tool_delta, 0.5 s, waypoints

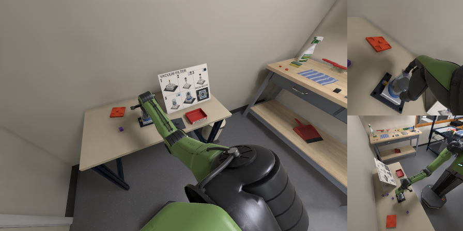R -202 602 573, 0 100 0, -42 0 91, 32, tips 7 14 124, 20 77 126, 6 44 70, -10 41 62. Head -38 48. Camera 1544, 0 74 67, 100 0 0

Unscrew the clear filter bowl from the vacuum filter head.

R499500500500500500468t490518499i512484497m500500499r500500500 E501500
